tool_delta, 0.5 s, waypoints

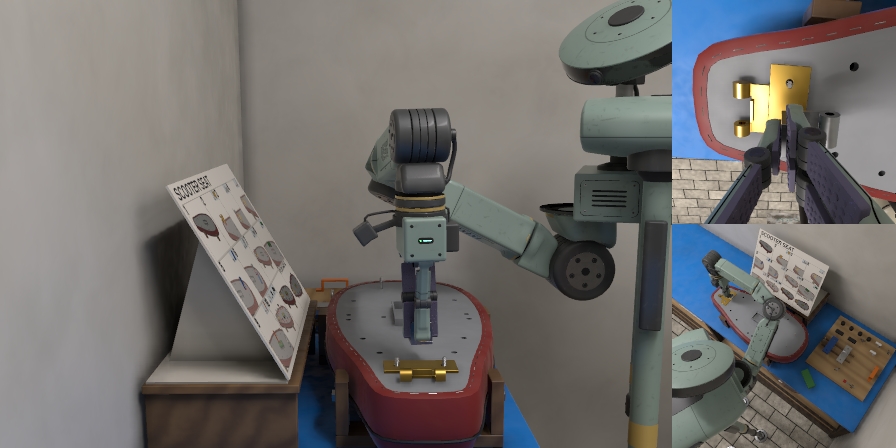R 106 273 901, 1 100 1, -4 0 100, 3. Base. Camera 451, 0 15 99, 100 2 0

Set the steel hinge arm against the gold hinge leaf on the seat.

R507419509501501509497 B500500500
